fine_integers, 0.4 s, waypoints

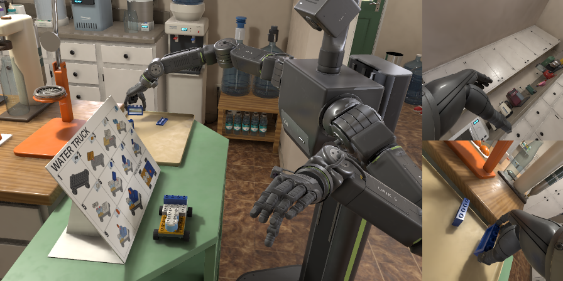R 572 -578 63, 0 0 -100, 99 -15 0, 39, tips 13 4 105, 13 75 105, 5 37 55, -9 34 50, -18 34 45. L 420 517 338, 66 56 -50, -38 -32 -87, 81, tips 13 10 103, 18 -89 104, 3 -90 105, -11 -90 102, -24 -88 86. Base. Camera 596 888 690, -21 -86 -47, -98 22 4
57187,-57784,6306,-23768,-20489,15,3924,1286,396,10485,1292,7510,10534,533,3652,5486,-854,3381,4972,-1821,3369,4471,41984,51712,33803,-19393,8982,-5217,8060,1270,1031,10331,1772,-8903,10425,334,-8953,10525,-1053,-9009,10211,-2366,-8790,8573,0,0,0

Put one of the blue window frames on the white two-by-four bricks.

57187,-57779,7064,-23766,-20488,24,2429,1352,1769,10456,1371,6096,10516,534,3752,5303,-857,3487,4814,-1818,3462,4317,42008,51701,33801,-19402,8986,-5218,8060,1261,1028,10332,1776,-8898,10428,333,-8947,10526,-1057,-9014,10208,-2366,-8785,8576,0,0,3
